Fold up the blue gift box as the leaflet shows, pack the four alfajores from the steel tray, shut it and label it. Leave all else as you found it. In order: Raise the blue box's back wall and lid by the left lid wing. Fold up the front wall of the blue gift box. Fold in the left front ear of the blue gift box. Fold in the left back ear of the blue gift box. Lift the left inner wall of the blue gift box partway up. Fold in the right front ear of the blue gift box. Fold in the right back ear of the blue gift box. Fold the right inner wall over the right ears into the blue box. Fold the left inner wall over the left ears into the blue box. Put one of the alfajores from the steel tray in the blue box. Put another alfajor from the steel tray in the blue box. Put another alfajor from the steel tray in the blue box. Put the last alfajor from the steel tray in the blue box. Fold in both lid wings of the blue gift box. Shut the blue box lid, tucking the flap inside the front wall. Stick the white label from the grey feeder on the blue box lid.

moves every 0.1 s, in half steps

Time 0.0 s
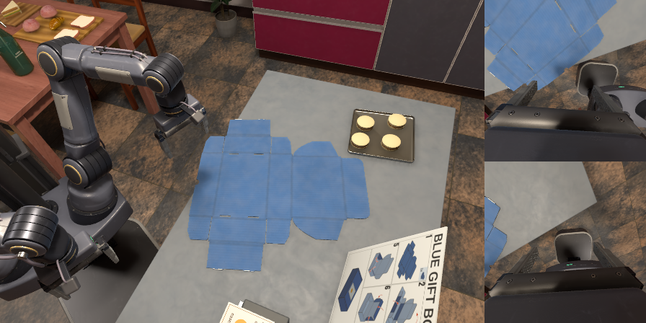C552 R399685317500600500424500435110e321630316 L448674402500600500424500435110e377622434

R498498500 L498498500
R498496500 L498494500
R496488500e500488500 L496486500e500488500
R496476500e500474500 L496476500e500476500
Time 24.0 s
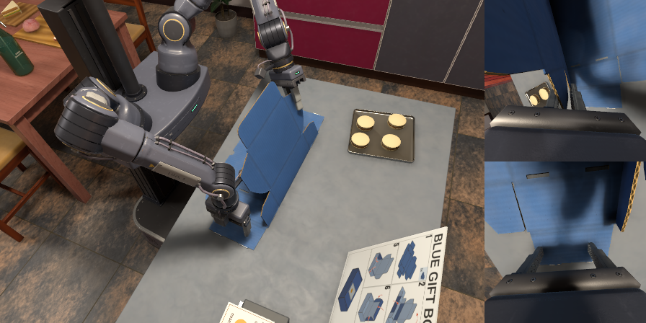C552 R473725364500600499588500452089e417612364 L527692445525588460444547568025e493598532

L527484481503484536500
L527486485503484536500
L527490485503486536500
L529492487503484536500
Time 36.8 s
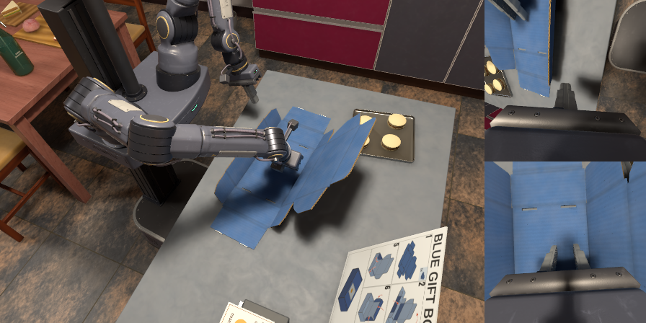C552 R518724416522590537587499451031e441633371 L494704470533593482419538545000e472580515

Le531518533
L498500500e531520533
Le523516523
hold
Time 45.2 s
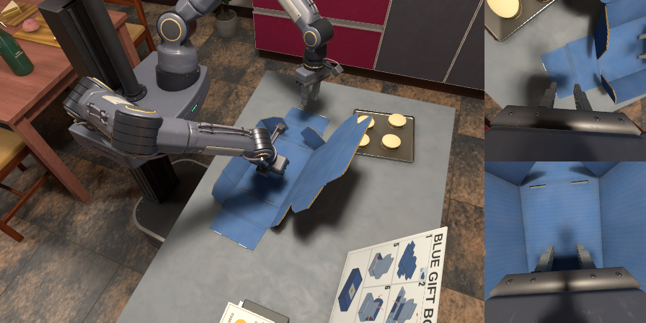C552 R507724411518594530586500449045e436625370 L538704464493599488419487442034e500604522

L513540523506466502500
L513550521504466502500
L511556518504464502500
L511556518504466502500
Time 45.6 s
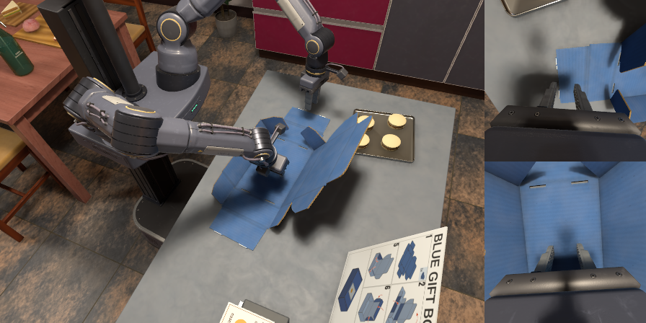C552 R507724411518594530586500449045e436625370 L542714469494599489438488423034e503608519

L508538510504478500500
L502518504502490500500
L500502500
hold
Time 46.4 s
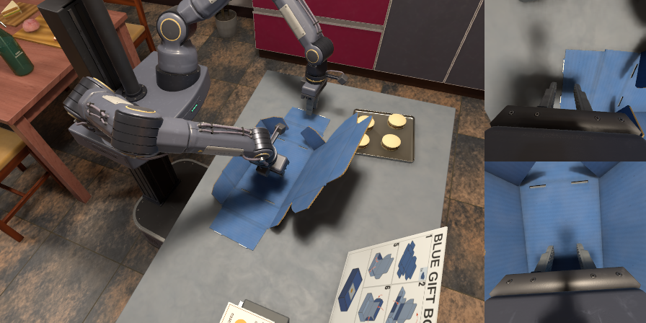C552 R507724411518594530586500449045e436625370 L542723471495600492449490414034e505610517

R498524500 L490526488
L494514494
L492506492
L492502488
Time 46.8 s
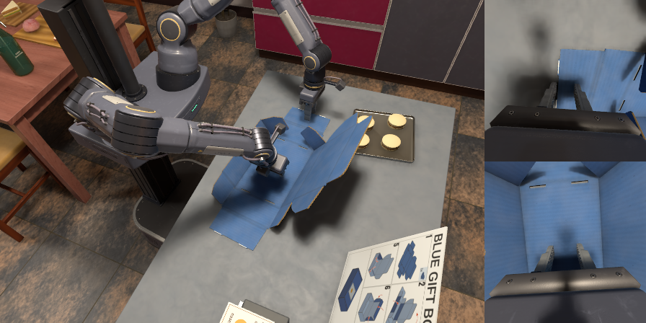C552 R507724411518594530586500449045e436625370 L541725469496600493449492414034e506612514

L491502486
L491500484
L491494484496502502500
L489486484494502504500e499500514
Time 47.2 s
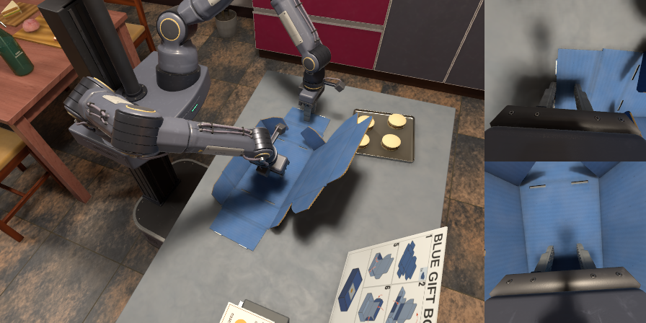C552 R507724410518594529586500449045e436625370 L540725468496600493449492414036e506611513

R498524504 L489480484
L489476484
L487472481
L485470479
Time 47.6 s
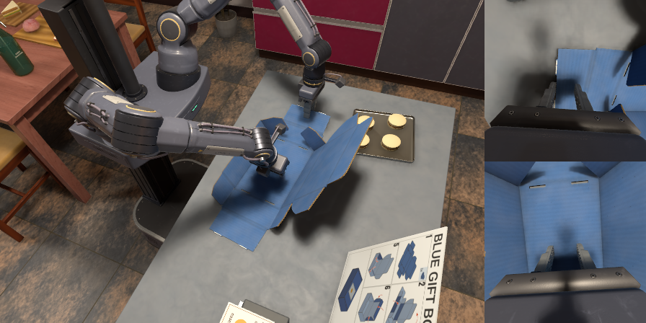C552 R507724410517594529586500449045e436625370 L540720467496600493449491414036e504609514

L483470475492500504500
L481470471488500508500
L479470469484502509500
L481472471482502511500
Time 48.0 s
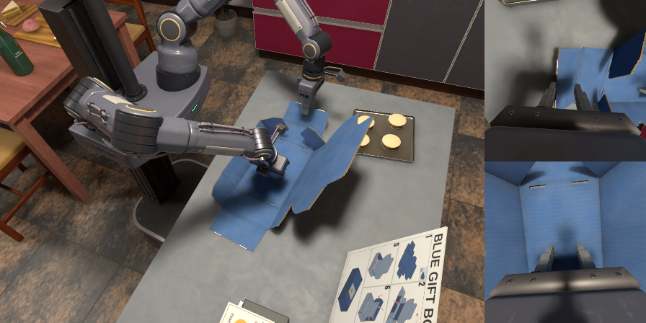C552 R507724410517594529586500449045e436625370 L538713464493599487450486415036e502606517

L490478488482502511500
L502484506482500511500
L513496523484500509500
L517512531486500507500
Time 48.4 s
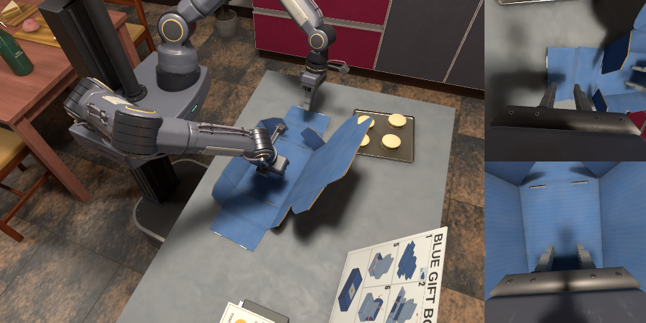C552 R507724410518594529586500449045e436625370 L539710465486596476450472418034e503608524

L517538531490500506500
L513554525492500506500
L508554512494500504500
L500540502496500502500
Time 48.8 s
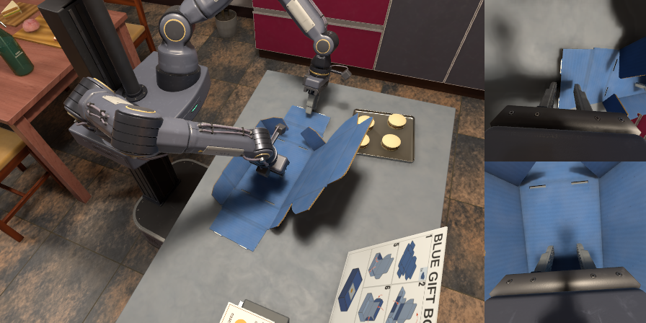C552 R507724410518594529586500449045e436625370 L542721469482593469452464420034e507617529

L492524492496500502500
L489510486
L491494484
L492484488498500500500
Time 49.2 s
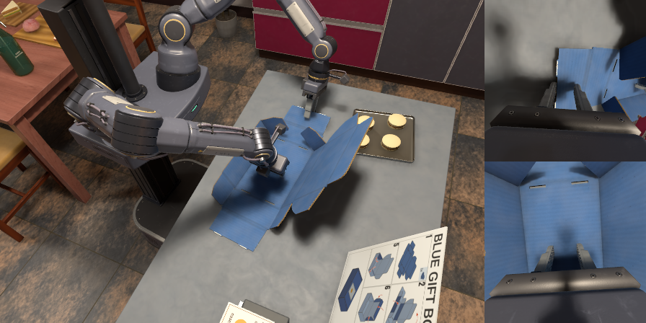C552 R507724410518594529586500449045e436625370 L540722467481593468452463420035e508619528

L494476490496500502500
L492472488494500504500
L489470484492500506500
L487472481490500506500
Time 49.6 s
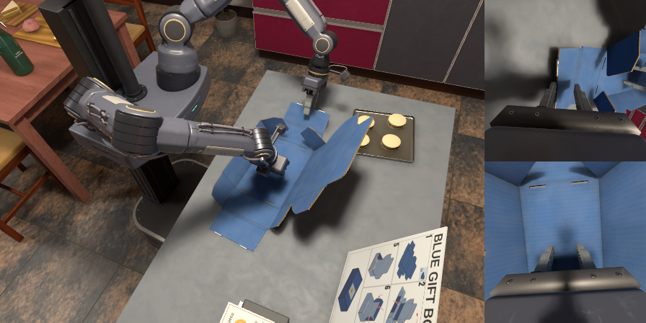C552 R507724410518594529586500449045e436625370 L539716465478591464454458422035e507617530

L485474477492500506500
L485476475
L483480473500500500500
L483488475504500496500
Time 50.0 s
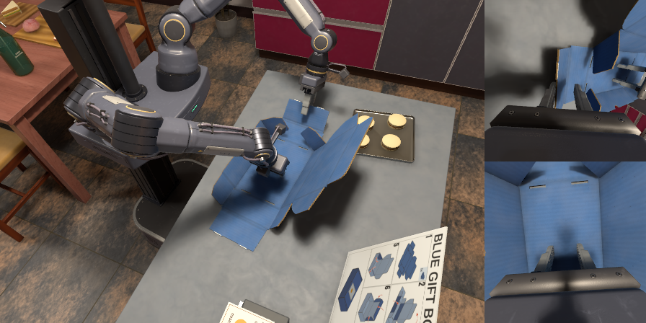C552 R507724410518594529586500449045e436625370 L536712461477590462454456423034e506614529

L489494486
hold
hold
L496506498512500494466e499492482
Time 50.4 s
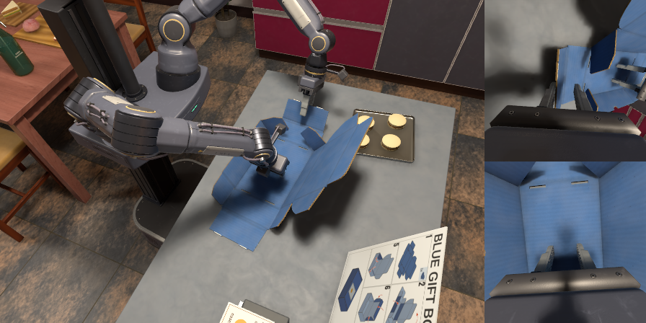C552 R507724410518594529586500449045e436625370 L535712459479591465454459422034e505613527

L496512498523500487500
L498510496523500485500
L500508496521500487500
L498504496514500491500
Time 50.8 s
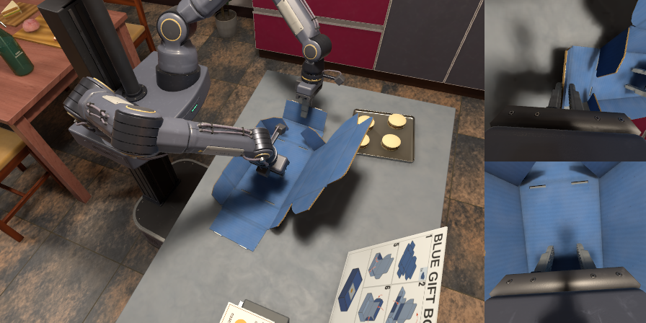C552 R507724410518594529586500449045e436625370 L535714458487597479451475417013e504609519

L498502498508500494500
L500502504504500498500
L500500504
L500490502504500498500
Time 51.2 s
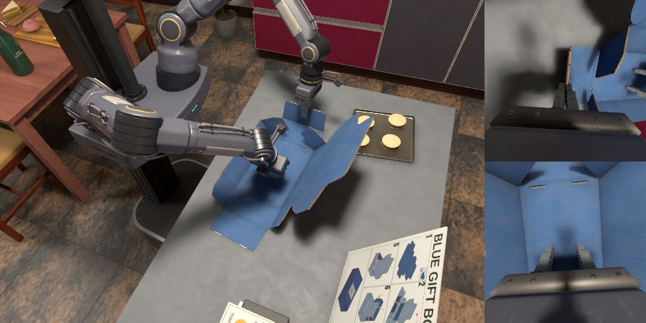C552 R507724410518594530586500449045e436625370 L535714458489598481450479416002e503608517

L498478498508500494500
L494466494514500493500
L490458488518500489500
L485450477525500485500
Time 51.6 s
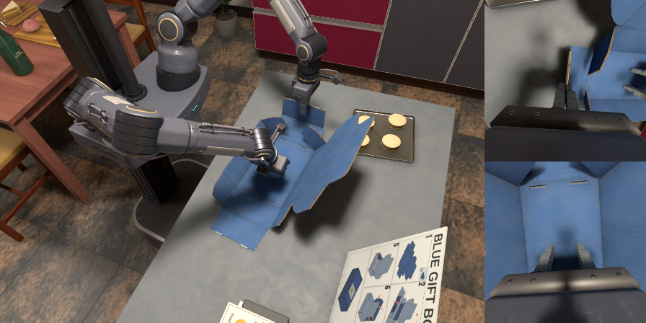C552 R507724411518594530586500449045e436625370 L533707455495600492449491414002e499602512

L479446469529500483500
L476450461531500481500
L474458457531500481500
R492524498 L470466453533500479500
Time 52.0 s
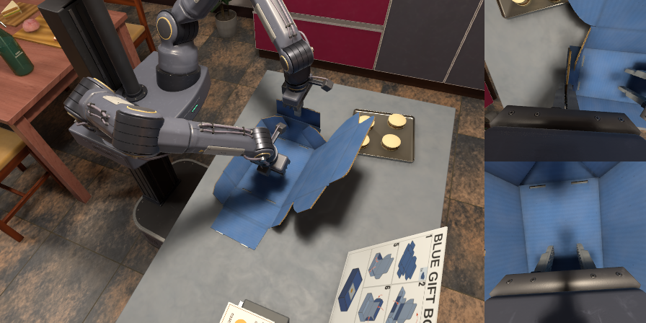C552 R507724411518594530586500449045e436625370 L527698446508599513450516415002e491597497

L470476451535500479500
L468474447533502481500
L472484453529502483522
L483490473516500489500
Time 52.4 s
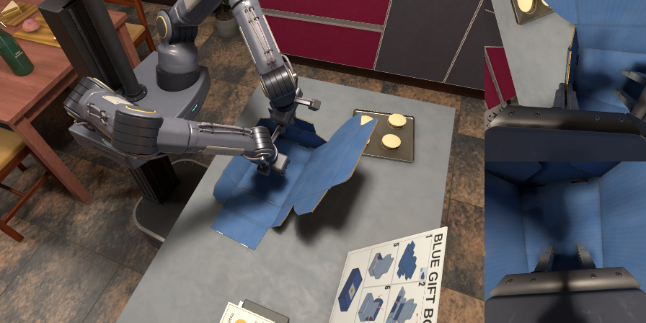C552 R507724411518594530586500449045e436625370 L522696436520592534453540421002e485599478

L492488490506500496500
L500484502498500502500
L504492512494502504500
L507492516492502506500
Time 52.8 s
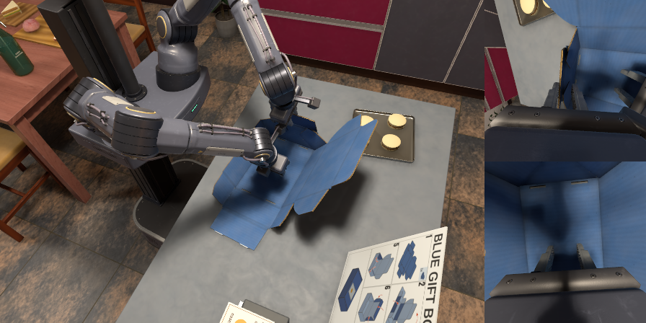C552 R507724411518594530586500449045e436625370 L522694437520592532453538421024e484598478

L507482514490500508500
L507464514488500508500
L506452512486500507500e506478552
L504468508492500506500
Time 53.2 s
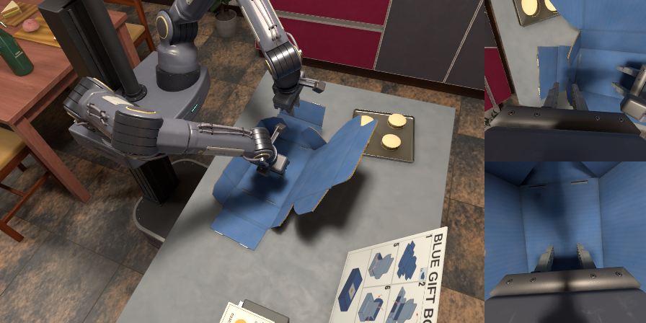C552 R507724411518594530586500449045e436625370 L523687439515596525451529418024e485594487

L502488504
hold
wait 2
L500500502
L500500504
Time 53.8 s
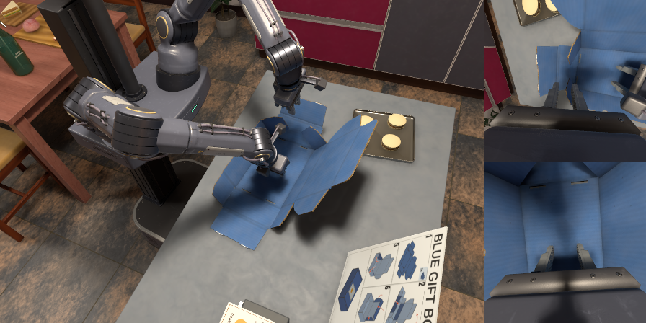C552 R507724411518594530586500449045e436625370 L524685439514596524451528418024e485594489

L500500504
hold
hold
R494504498498502502460 L498502498490510508521
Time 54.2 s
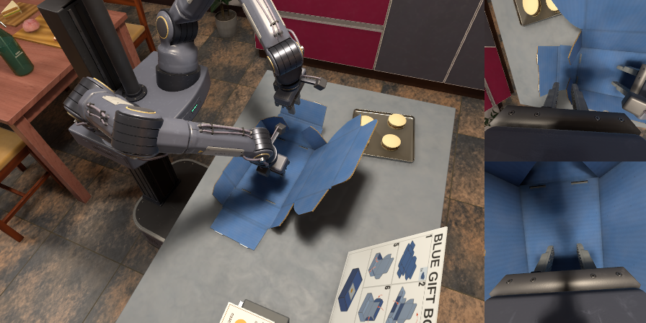C552 R507724411518594530586500449045e436625370 L524686440514596524451528418024e485594489

R492484496498502502460 L496502494481522517500
R492464494500500500460 L494502494479526519500
R488450492498500498500 L490502494477526517500
R477444483492500500468 L488504492477528515500
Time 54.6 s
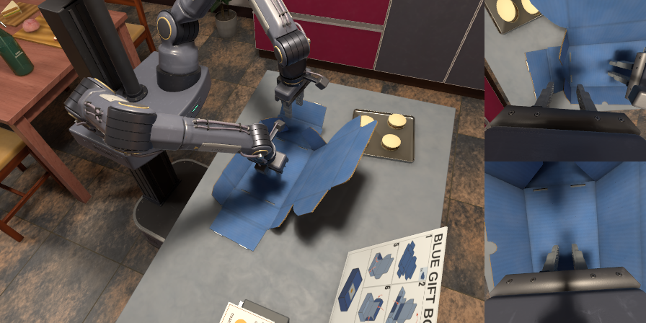C552 R505718409518594529586500449018e433620370 L523687438504600507434508425045e489594497

R463438474482502501500 L490506490479530513500
R447438468472502503500 L490508488480528511500
R433442463466502503500 L490510488480528509500
R425454463466504499500e446422536 L490510490482530507500
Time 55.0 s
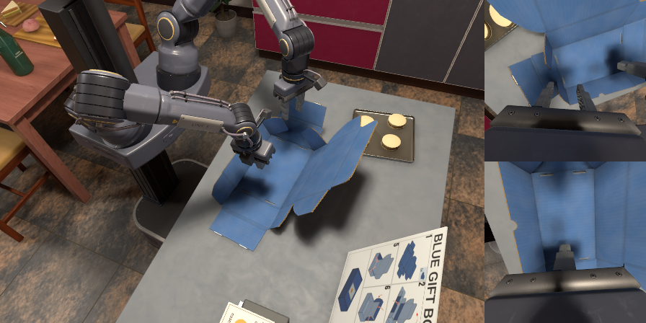C552 R495705402517598510585490448000e423602376 L521688435495600492419491442045e492596504

R421470467470504495500 L488512488482532507500
R419486473476502493500 L489514486482534505500
R419498481482500491500 L489514486482534501500
R418504487484500491500 L491514486484532499500
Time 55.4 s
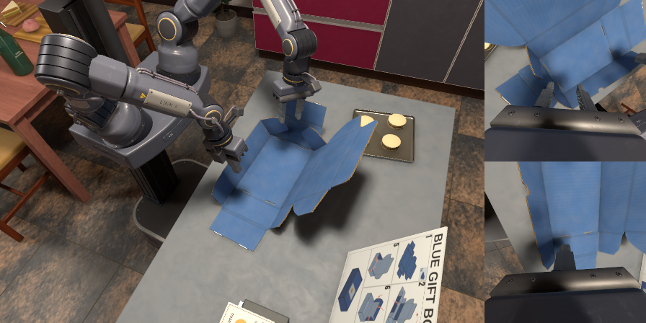C552 R480701396522597493583478449000e411589382 L520691433489598482409483462045e497599508

R412506490484502491500 L491516486486532497500
R410512496488502490500 L489518486488532496500
R410516500490500490500e465480521 L487522485490534494500
R434514503492500492500 L487528481492534494500
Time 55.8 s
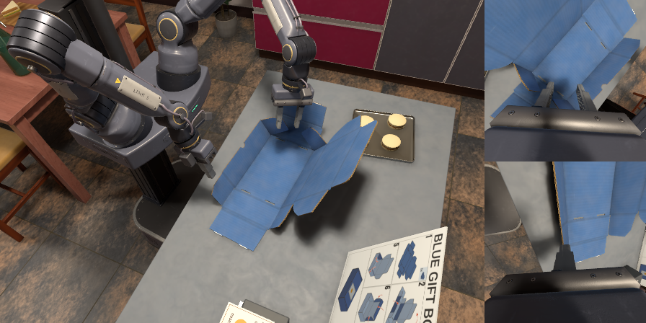C552 R459703394530594483581465452000e402582389 L517695429485596475402483491045e500604509

R462510502 L487532479492536492500
R486504501 L485538477490536492500
R494502502500500500500 L483542475490536492500
L483546475492536492500
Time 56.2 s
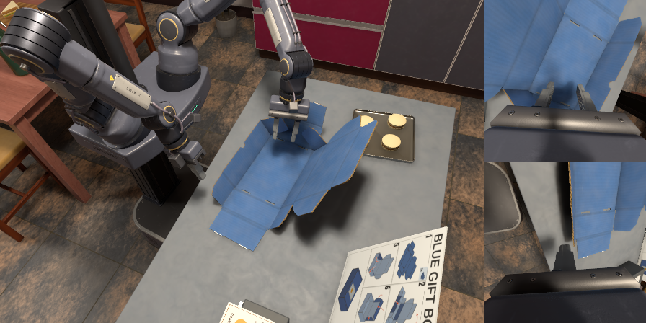C552 R453705395532593481580463452000e400582389 L514704424484595473403489520045e504611506

L483548475492534492500
L483552475490534492500
L483554475490532492500
L487554481492524492500
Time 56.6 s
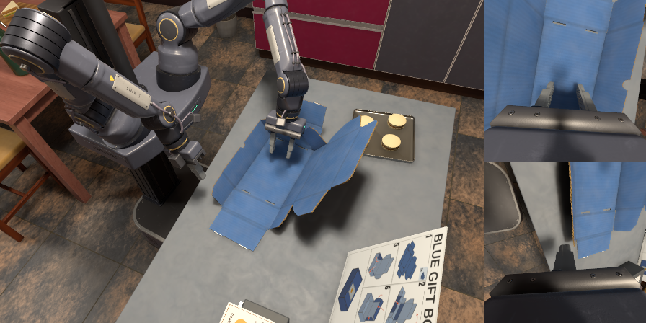C552 R453705395532593481580463452000e400582389 L511714419483594472409496542045e508620501

L490550488494516496500
L494540494496508498500
L498526500
L498518502e506518496
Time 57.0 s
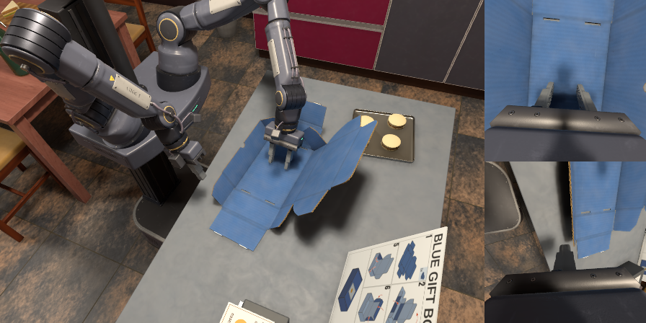C552 R454705395532593481580463452000e400582389 L510724416482594470414500551045e510625498

L498516502
L498522502
L498526502
L498526502502500500500
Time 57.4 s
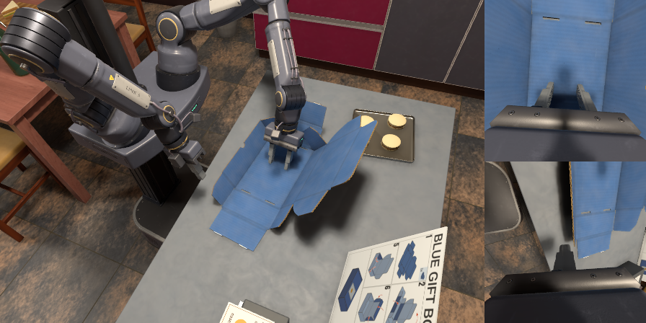C552 R453705395532593481580463453000e401582389 L510724416482594470414500551045e511627498

hold
hold
R502536496
R506572492
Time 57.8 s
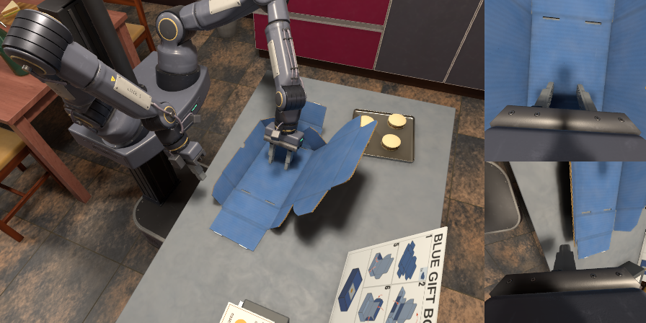C552 R453708394532593481580463453000e404584387 L510724416482594470414500551045e511627498

R512572490
R515550487
R523524481
R533502475
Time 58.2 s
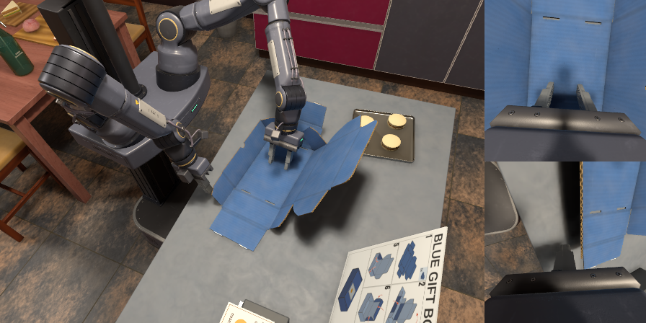C552 R457720391532593481580463452000e415595378 L510724416482594470414500551045e511627498

R545488472
R551484472
R559484482
R560484496
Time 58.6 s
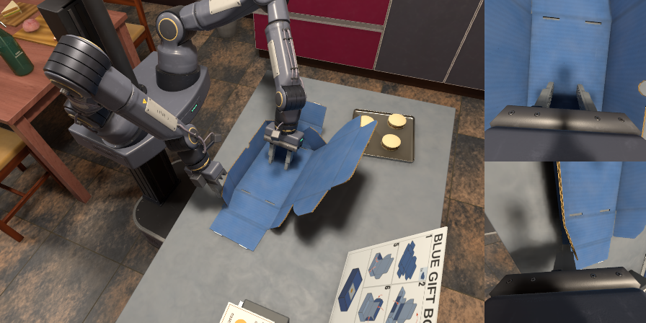C552 R468717386532593481580463452000e418593383 L510724416482594470414500551045e511627498

R560486512
R557488524
R550492538
R538498548
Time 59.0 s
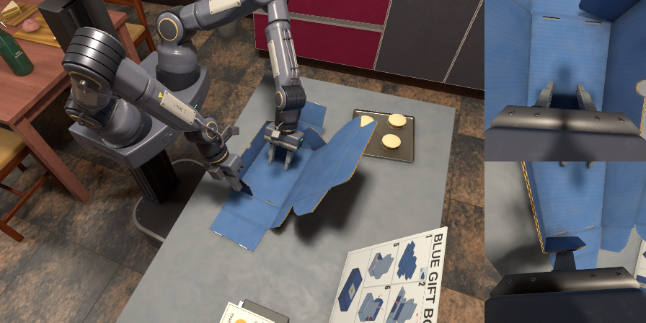C552 R480715391532593481580463452000e424593388 L510724416482594470414500551045e511627498

R528500555
R520502561
R502506554
R494510544502498500500
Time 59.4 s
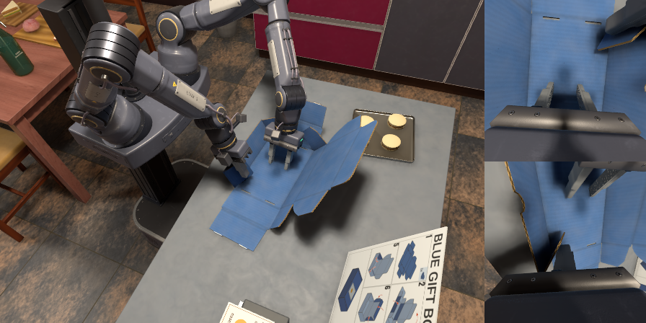C552 R484715402532593481580463453000e430594393 L510724416482594470414500551045e511627498

R512510502514498505500
R536506459526496507500e475536417
R539504432534496505500e453558376
R529504423536496503500e437574369
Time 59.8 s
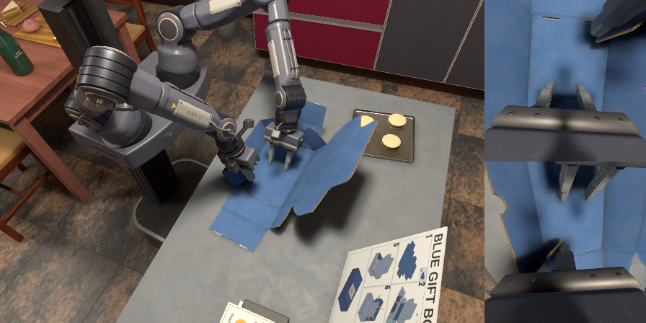C552 R490717398528596497582474449000e426602379 L510724416482594470414500551045e511627498

R511500420536494501500
R497498418536494497500
R494498414532494497500
R497500416526494499500
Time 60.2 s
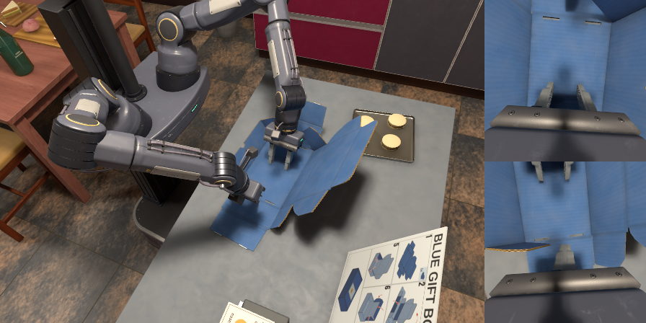C552 R491717382528594520584487447000e410619356 L510724416482594470414500551045e511627498

R502502412520496503500
R508504408518496507500
R521504419514496505500
R539506434510498502500
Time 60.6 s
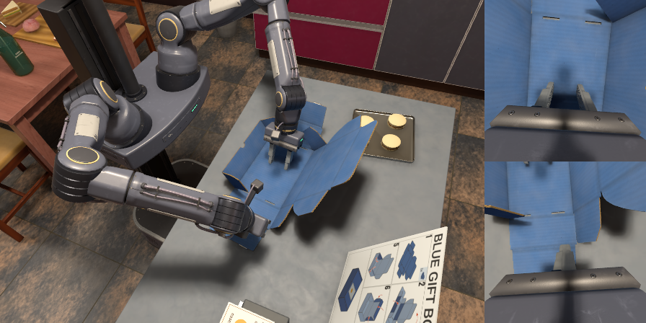C552 R493718360524590537586498449000e408634350 L510724416482594470414500551045e511627498

R560508446508500500500
R574512455506500496500
R573510485512500490500
R559504520519502487500
